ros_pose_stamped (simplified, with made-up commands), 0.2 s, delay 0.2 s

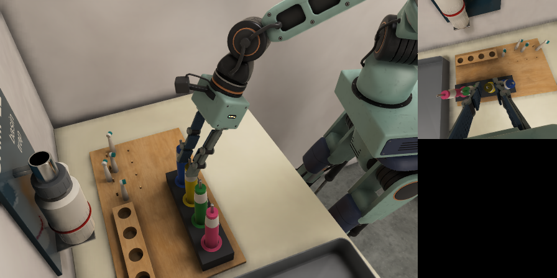R 548 200 183, 40 15 -90, 36 -93 1, 32. Base. Camera 557 667 721, -7 -70 -71, -99 10 0
pose: {position: {x: 0.5477, y: 0.2005, z: 0.1831}, orientation: {x: -0.959, y: -0.178, z: -0.218, w: 0.038}}
gripper: {position: 0.0319}
base: {forward: 0.0000, left: 0.0000, turn_left: 0.000}

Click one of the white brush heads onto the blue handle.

pose: {position: {x: 0.5392, y: 0.1954, z: 0.1867}, orientation: {x: -0.956, y: -0.182, z: -0.225, w: 0.042}}
gripper: {position: 0.0289}
